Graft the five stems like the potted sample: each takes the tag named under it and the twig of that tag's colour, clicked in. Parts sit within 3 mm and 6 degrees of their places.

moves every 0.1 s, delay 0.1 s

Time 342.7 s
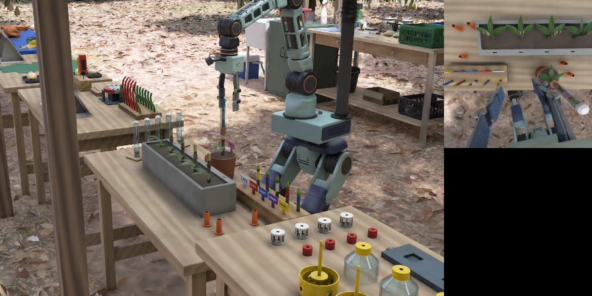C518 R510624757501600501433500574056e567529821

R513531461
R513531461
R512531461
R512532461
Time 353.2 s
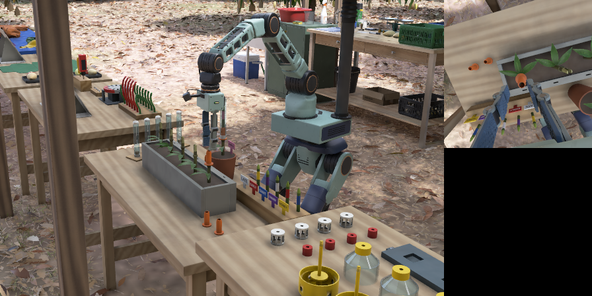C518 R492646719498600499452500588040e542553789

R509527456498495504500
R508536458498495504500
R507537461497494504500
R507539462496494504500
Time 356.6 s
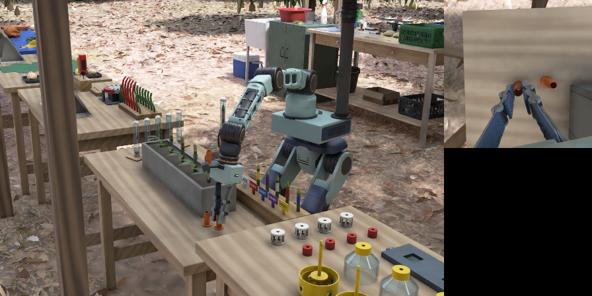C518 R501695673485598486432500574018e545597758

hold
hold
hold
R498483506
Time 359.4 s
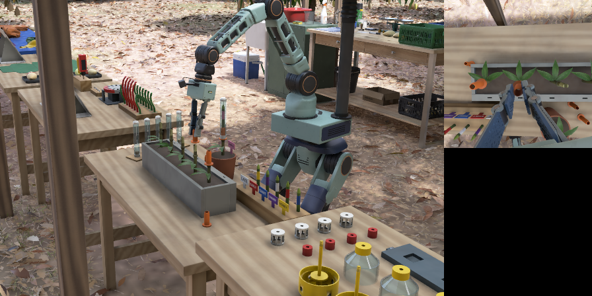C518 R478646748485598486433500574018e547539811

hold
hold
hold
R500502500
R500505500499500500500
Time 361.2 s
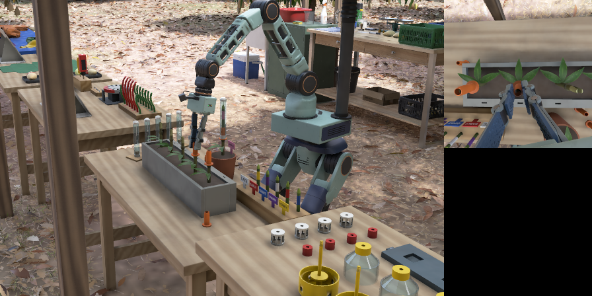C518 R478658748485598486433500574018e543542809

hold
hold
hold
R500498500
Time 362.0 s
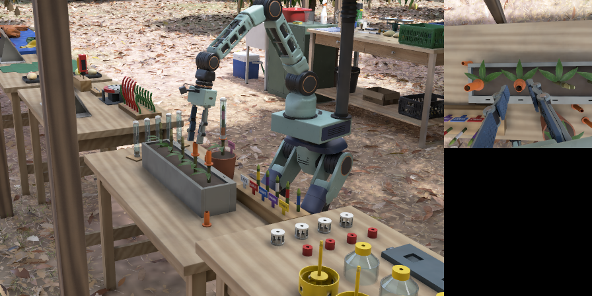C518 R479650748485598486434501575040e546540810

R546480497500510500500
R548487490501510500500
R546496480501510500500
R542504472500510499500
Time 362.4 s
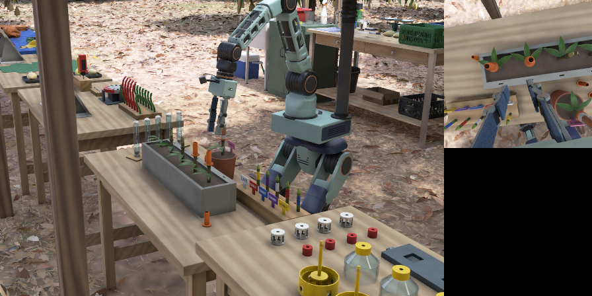C518 R499642745482598488445500584040e560533814

R534513467500510499500
R527520462500510499500
R520525460500510499500
R514527460500510500500
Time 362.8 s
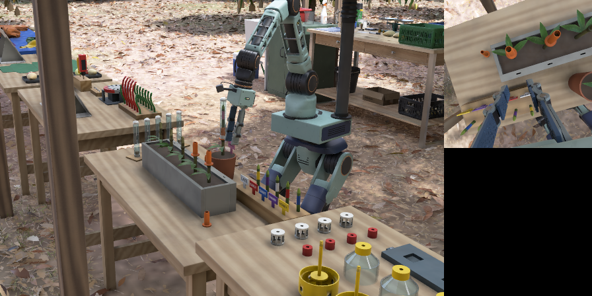C518 R513648730481598492459500591040e563535805

R508530459500510500500e489524461
R503532458499510500500
R497533461499510500500
R493533463499510500500
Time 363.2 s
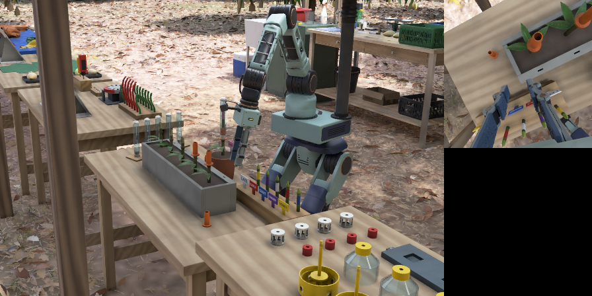C518 R516662713480598495473499596040e558545788

R486535463499510500500
R481534465499510500500
R475532469499509500500
R470532472499509500500
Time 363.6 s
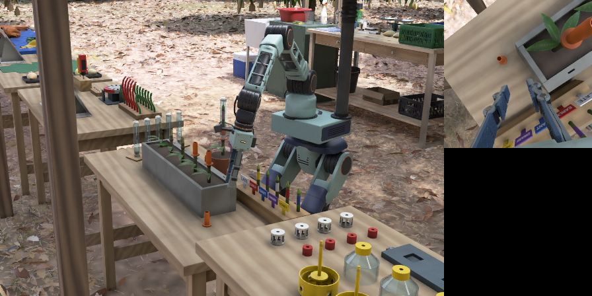C518 R510676697480598499488499599040e554562771

R466529477499509501500
R465525482499509501500
R469518488499507500500
R475512492499504500500
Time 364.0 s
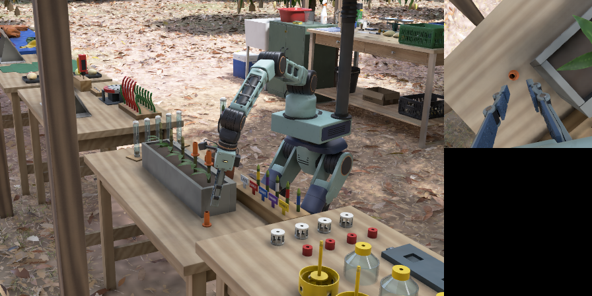C518 R496688688480598502502499600040e547585761

R486506496
R495502499
R499499500499500501500
hold
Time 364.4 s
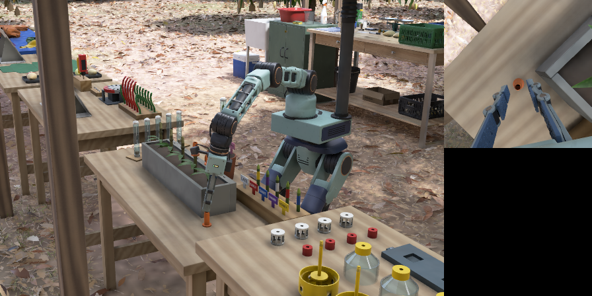C518 R491691687480598501504499600040e544595759

hold
R499512499
R499524498
R500527499
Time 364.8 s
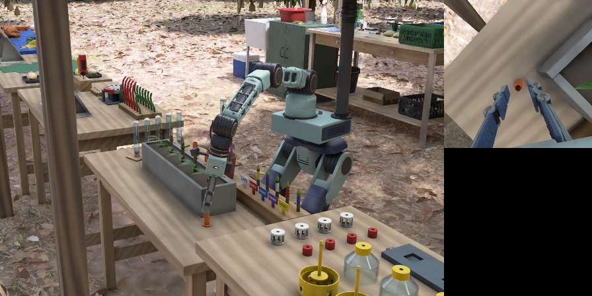C518 R491694686480598501504500600040e544595759

R500519499
R500509500
hold
hold
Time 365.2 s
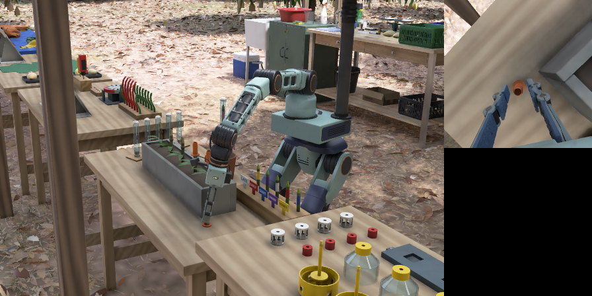C518 R491701686480598501504500600040e543601758

R500500500500500500475
hold
hold
hold
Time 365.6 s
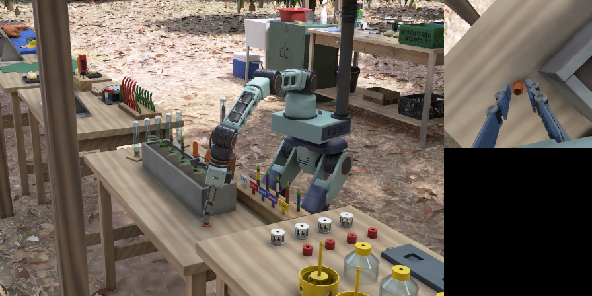C518 R491701686480598501504500600028e543601758

hold
hold
R499499500
R500494500
R502487501
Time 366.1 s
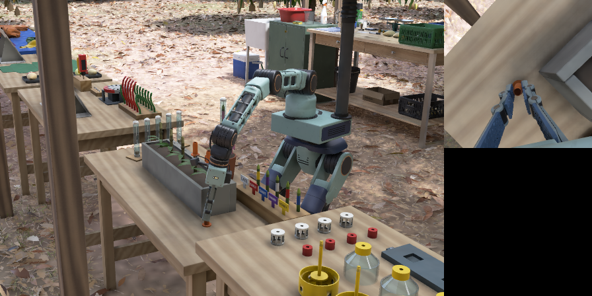C518 R490700686480598501504500600018e543601758

R513474506
R523467510
R518475508
hold
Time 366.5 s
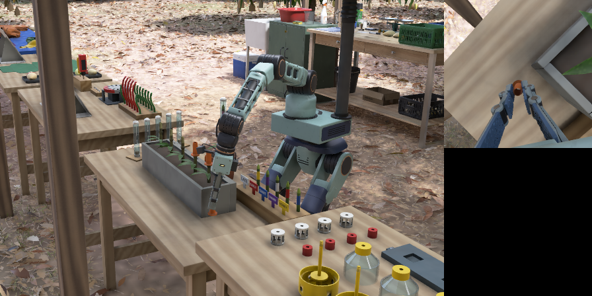C518 R497689689479598500504501600018e546588760

hold
R500501500
R501496500
R500481501
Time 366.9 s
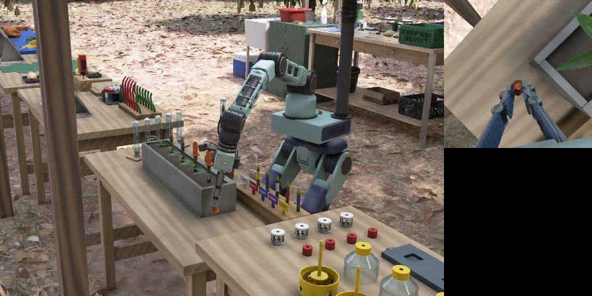C518 R497689689480598501504500600018e547585761

R499464503
R497453507
R496451511
R494451515e499470519
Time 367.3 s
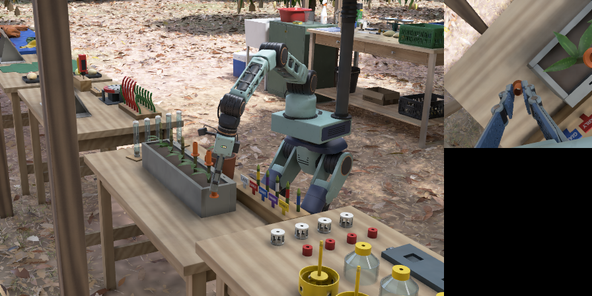C518 R496673691480598501504500600018e548577764

R493454520
R490457526
R489460529
R487465534
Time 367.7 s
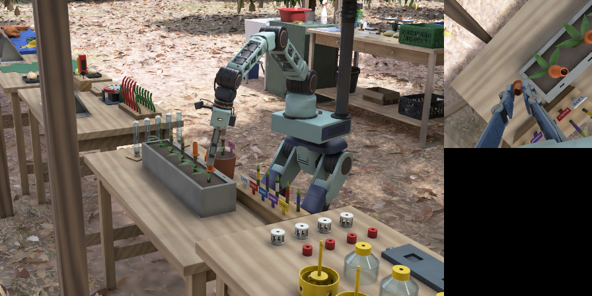C518 R493653700480598500504500600018e549564773

R485468538
R484473540
R483477542
R483481544
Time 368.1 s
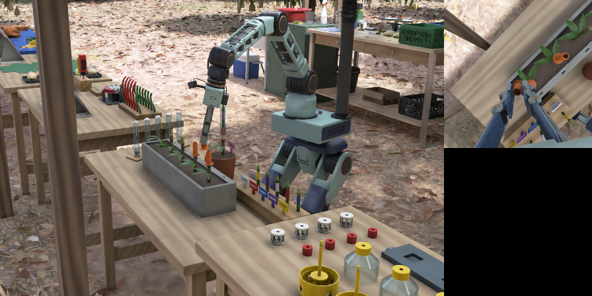C518 R486640717480598500504500600018e549551785

R483485546
R482489546
R481493547
R481497548
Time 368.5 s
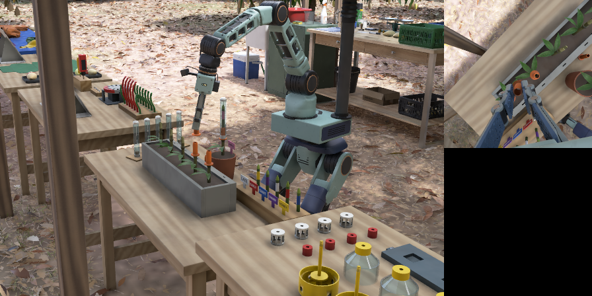C518 R479634737480598501504500600018e550543798

R481500548
R482504547
R482509547
R482515544
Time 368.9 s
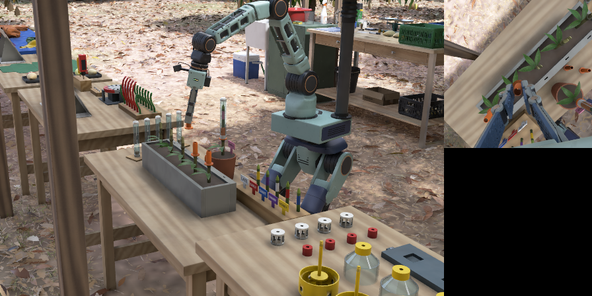C518 R471635758480598501504500600018e551538808

R484520539
R489523528
R494522516
R498514507
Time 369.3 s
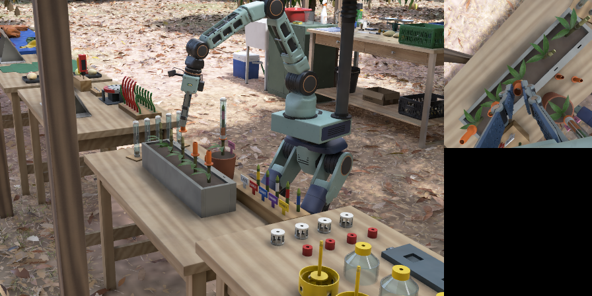C518 R465644772480598501504500600018e548538813

hold
hold
hold
hold
R500503499
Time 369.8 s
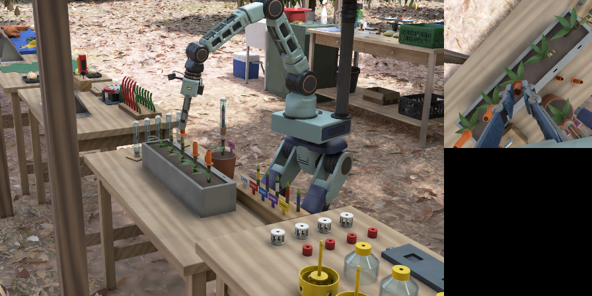C518 R465646773480598501504500600018e547538812

R500506499
R500510499
R500514500
R500519500
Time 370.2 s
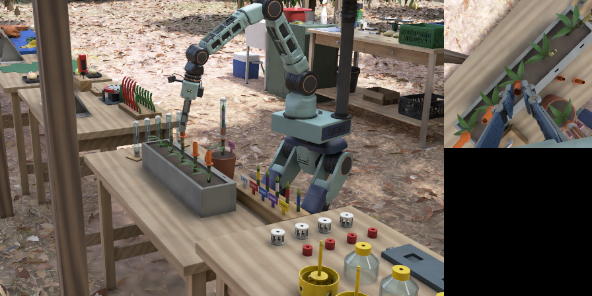C518 R465649773480598501504500600018e546539812

R500523500
R500519500
R500513500
R500506499
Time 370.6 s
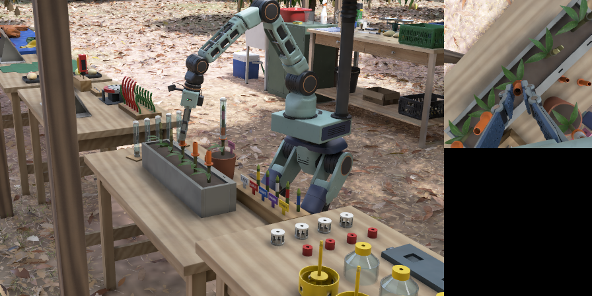C518 R465657773480598501504500600018e544541810

hold
hold
R500500499500500500521
hold
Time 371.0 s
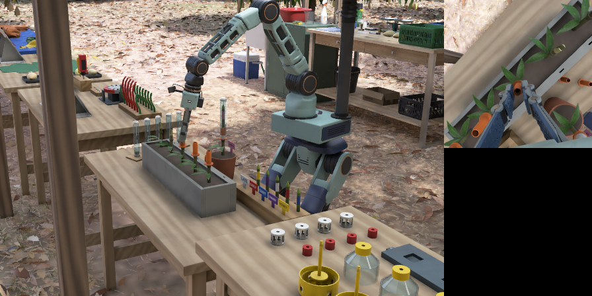C518 R465658773480598501504500600018e543542809

R500500500
hold
hold
hold
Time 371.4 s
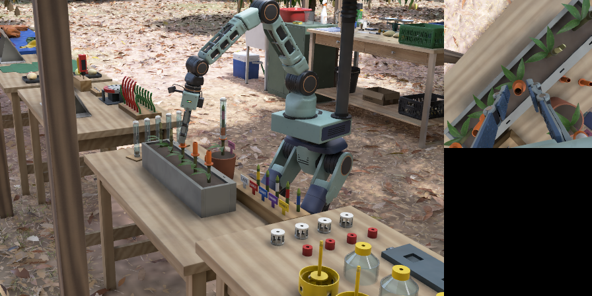C518 R465658773480598501504500600040e543542809

R500496500
R500490500
R500483500
R500479500e506494509
R492475506500498499500
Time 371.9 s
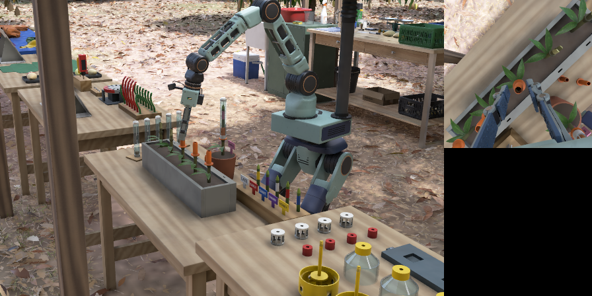C518 R465654773480598501504500600040e544541810

R478471517500494496500
R474475530500491493500
R480485542500491492500
R491498549500491492500
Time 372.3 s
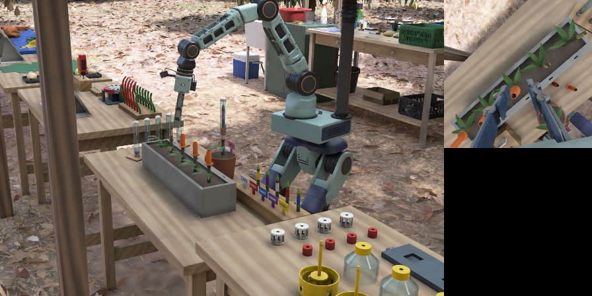C518 R458643780485599500496500600040e542541816

R502512550501490492500
R510524545501490493500
R515533540502491493500
R518539534502491493500
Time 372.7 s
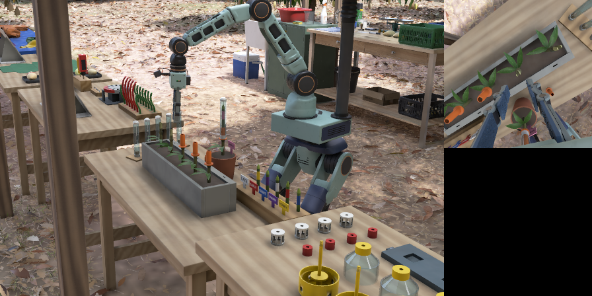C518 R457647801497600499482501598040e537542825

R519543526502491493500
R521546520503490493500
R522547515503490493500
R521547509503491493500
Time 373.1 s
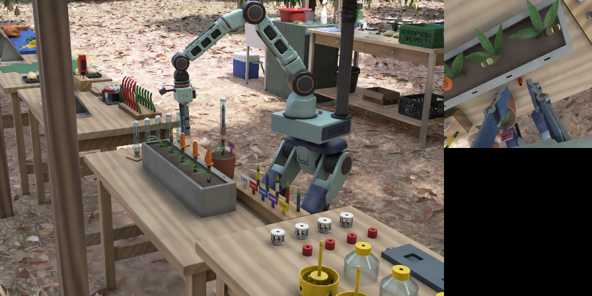C518 R466665813508600502468501595040e531545828

R520547505503492493500
R517542501503493495500
R513532499502495497500
R509520499501497498500
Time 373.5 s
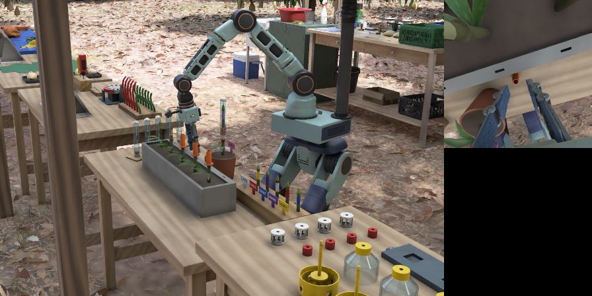C518 R475685816517598507457501590040e523553826

hold
hold
hold
hold
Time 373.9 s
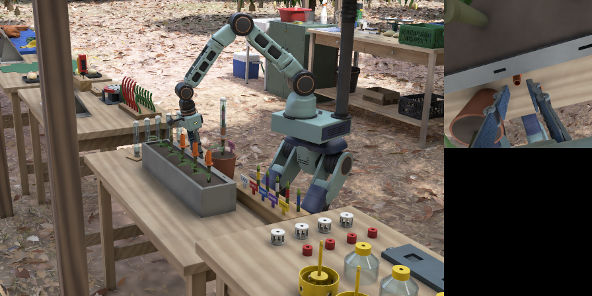C518 R477690815518598509454501589040e520556825

R500512500
R501524500
R501525500
R500518500
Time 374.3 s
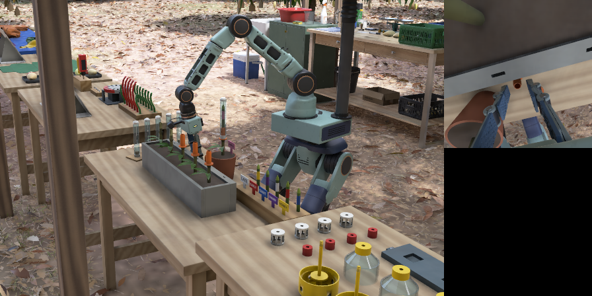C518 R477695815518598509454501589040e518559824

R500510500
hold
hold
hold
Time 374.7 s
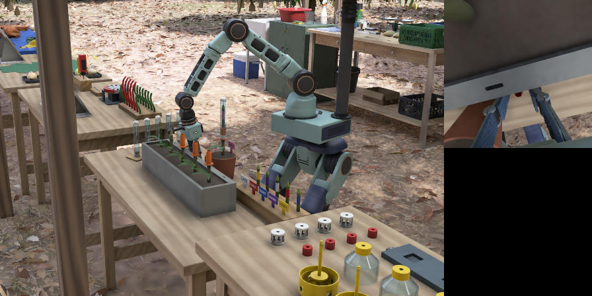C518 R477700815518598509454501589040e516562824

R500500500500500500476
hold
hold
hold
hold
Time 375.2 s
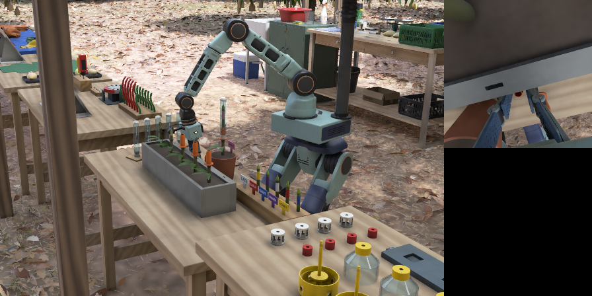C518 R477700815518598509454501589022e516562824

hold
R500497500
R500491500
R498477500
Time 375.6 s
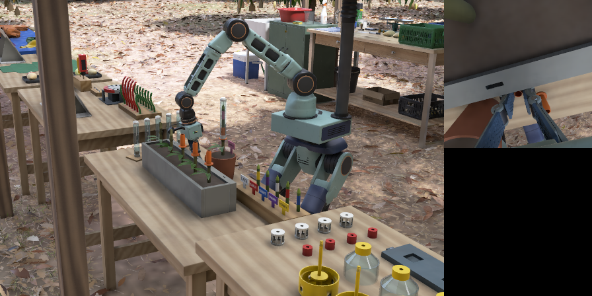C518 R477700815518598509454501589018e516561824

R495460501
R495461502
R497480501
R499496500
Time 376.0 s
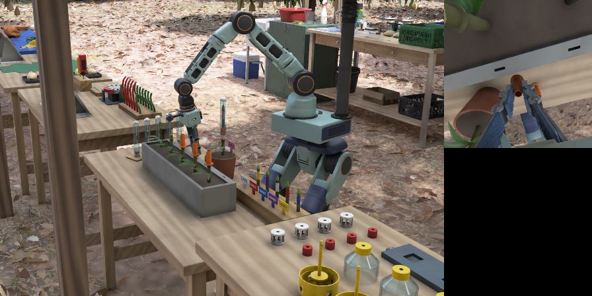C518 R475686816518598509454500589018e522554825

hold
R500500500
R498490500
R495473501e510489506
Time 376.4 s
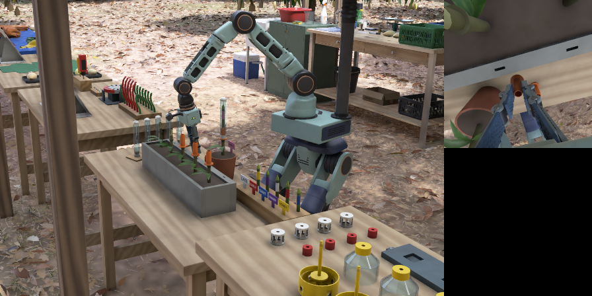C518 R475685816518598509454501589018e522554825

R490458502e513486508
R483453504
R475452505
R470456507
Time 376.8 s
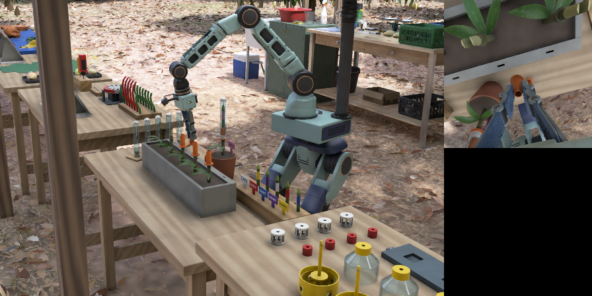C518 R470667817518598509454500589018e527549828

R465459508
R462463508
R458468509
R454474510
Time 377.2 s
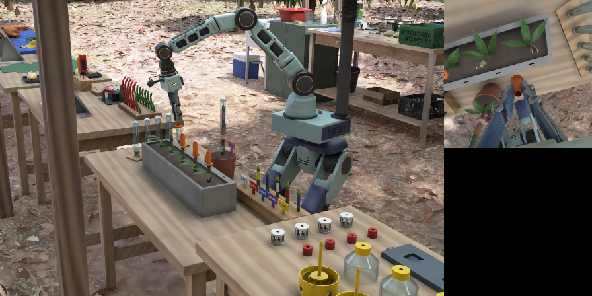C518 R454649820518598508454501589018e524551829

R458486510
R468501508
R480508505
R491506502
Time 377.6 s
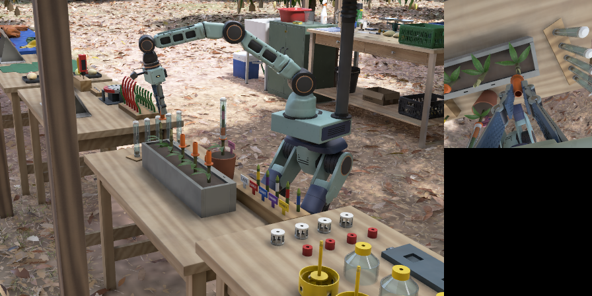C518 R438645824519598509454501589018e513564830

hold
hold
hold
hold
R500504500
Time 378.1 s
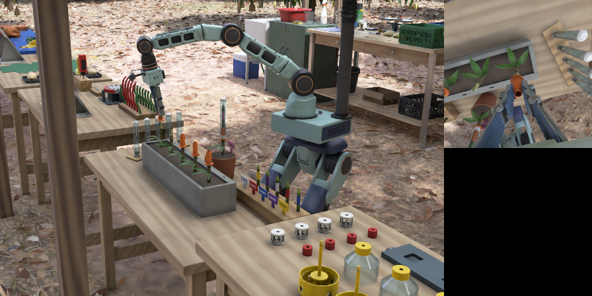C518 R437646824518598509454501589018e511567830

R500507499
R500510500
R500513500
R500519500
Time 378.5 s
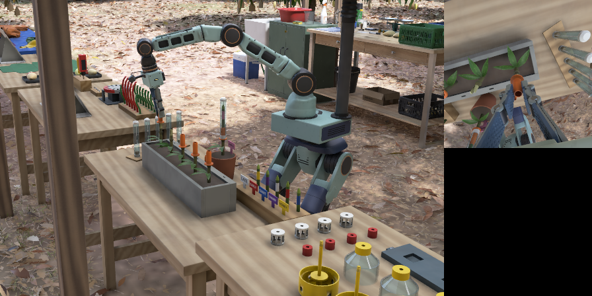C518 R437648824518598509454501589018e511567830

R499522500
R500519500
R500513500
R500506500
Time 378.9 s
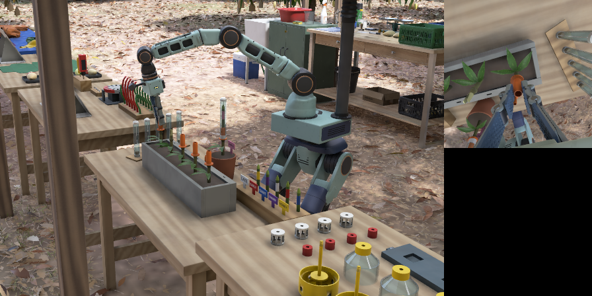C518 R437657824518598509454501589018e510569830

hold
hold
R500501500500500500522
hold
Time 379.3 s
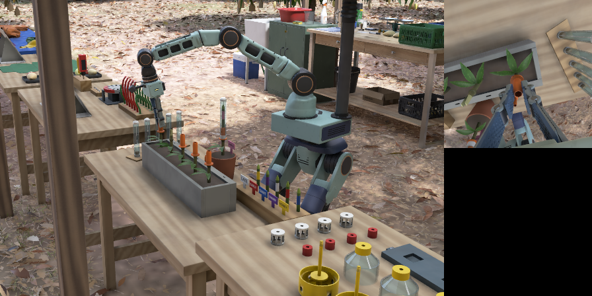C518 R437658824518598509454501589018e509570830

hold
hold
hold
hold
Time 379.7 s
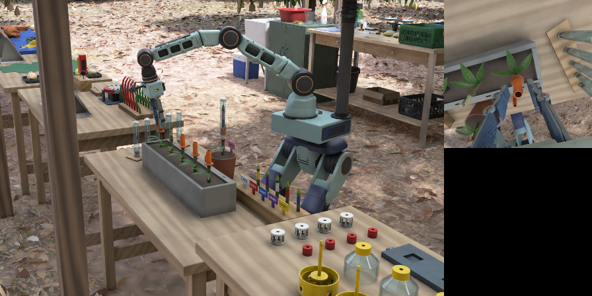C518 R437659824518598509454501589040e509570829

R500496500
R500489500
R500483500
R500479500
R508480501499502501500
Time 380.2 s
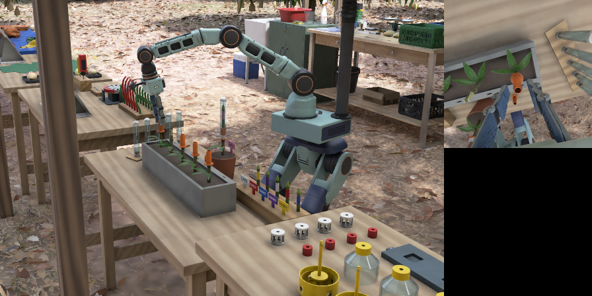C518 R437654824518598509454501589040e510569830

R522483504499507503500
R536494507499510504500
R542511508498511504500
R541526509498511503500
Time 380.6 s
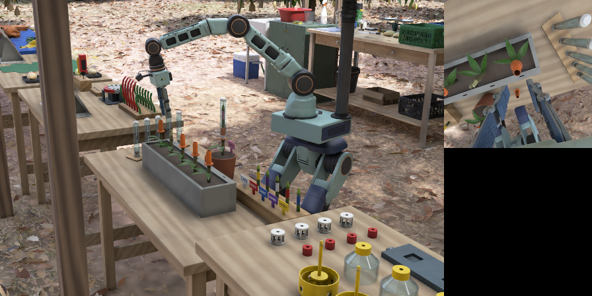C518 R446648825515599506462500592040e520556831

R540532509499511503500
R540534507499511503500
R538535507499511503500
R536536507499511503500
